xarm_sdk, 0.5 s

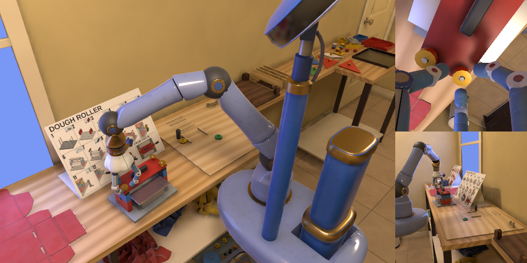R 356 425 138, 1 0 -100, -99 -12 -1, 35, tips 0 -26 146, 23 13 147, -22 12 146. Base. Camera -398 739 909, 62 -53 -58, -65 -76 -1
arm.set_servo_cartesian([356.0, 425.0, 137.9, -179.5, 0.0, -83.4])
arm.set_gripper_position(212)
arm.move_thumb(0.0, -25.6, 146.2)
arm.move_index(22.7, 13.3, 146.6)
arm.move_middle(-22.1, 12.4, 146.2)
base.move(0.0, 0.0, 0.0)

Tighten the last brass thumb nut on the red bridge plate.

arm.set_servo_cartesian([355.6, 426.0, 131.8, -179.7, 0.0, -31.1])
arm.set_gripper_position(91)
arm.move_thumb(0.0, -14.2, 146.1)
arm.move_index(12.5, 7.0, 146.6)
arm.move_middle(-11.8, 7.2, 146.1)
